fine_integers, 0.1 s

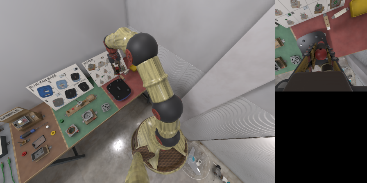R 673 157 1052, 0 0 -100, 10 -100 0, 30. Camera 42 172 1704, 47 -16 -87, -32 -95 0
67330,15657,105174,31378,1535,70,3040

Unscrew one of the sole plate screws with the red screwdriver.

67502,15870,105180,30592,-7035,52,124
